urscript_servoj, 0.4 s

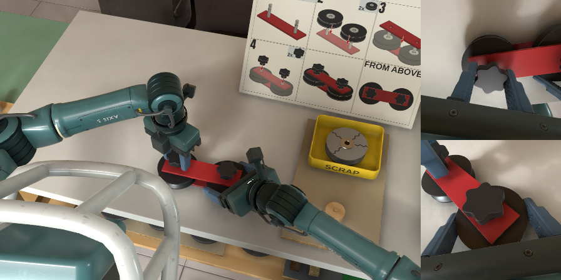R joints 64 46 -81 114 -127 34 20, 491 -31 20, 47 68 -57, 82 -57 0, 89. L joints 83 24 -78 89 -97 98 42, 490 79 58, 1 -1 -100, -37 -93 1, 39. Torso joints 261. Camera -56 -189 922, 57 20 -80, 28 -96 -3
servoj([1.1123, 0.8058, -1.4150, 1.9818, -2.2132, 0.5947, 0.3422]) # right
rq_move(48) # right
servoj([1.4421, 0.4213, -1.3614, 1.5529, -1.6937, 1.7134, 0.7356]) # left
rq_move(166) # left
set_torso([0.261])

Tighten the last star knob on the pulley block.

servoj([1.1118, 0.8054, -1.4145, 1.9819, -2.2154, 0.5958, 0.3441]) # right
rq_move(68) # right
servoj([1.4659, 0.4283, -1.3952, 1.5596, -1.6753, 1.6916, -0.2315]) # left
rq_move(177) # left
